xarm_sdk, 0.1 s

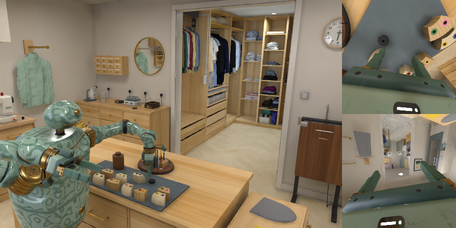R 401 -354 1296, 96 6 -29, -12 97 -21, 110. L 413 331 981, 2 2 -100, 15 -99 -2, 73. Base. Camera 768 -1069 1671, -16 96 -23, 99 17 1
right.set_servo_cartesian([400.7, -353.8, 1296.2, -143.8, 69.0, -138.5])
right.set_gripper_position(850)
left.set_servo_cartesian([413.1, 330.6, 980.7, -179.1, -1.1, 8.8])
left.set_gripper_position(568)
base.move(0.0, 0.0, 0.0)

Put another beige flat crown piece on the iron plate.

right.set_servo_cartesian([400.5, -353.8, 1296.3, -143.7, 69.0, -138.4])
left.set_servo_cartesian([407.8, 270.8, 971.3, -179.7, -0.7, -4.2])
